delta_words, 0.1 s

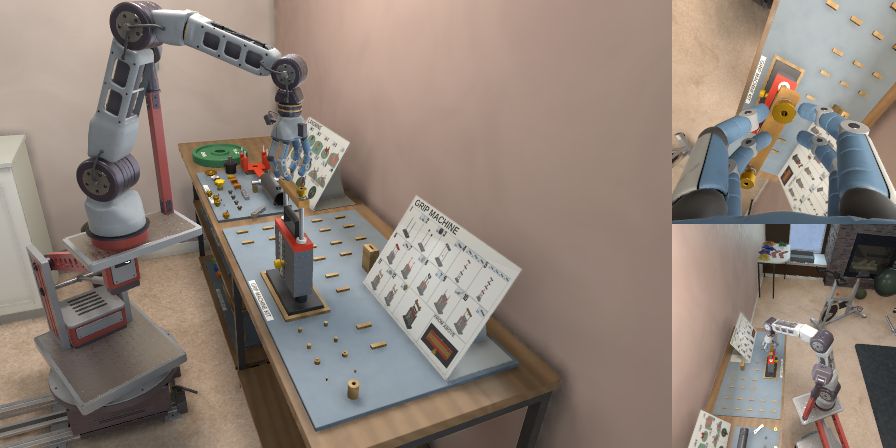R -104 439 1190, 0 100 0, 64 0 77, 32, tips 19 -24 147, 18 24 147, -18 23 146, -18 -24 146. Base. Camera 798, 2 44 90, 100 -4 0

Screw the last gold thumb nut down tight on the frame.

R right 4 away 9 ccw 31 close 1t500500500i500500500m500500500r500500500 B500500500
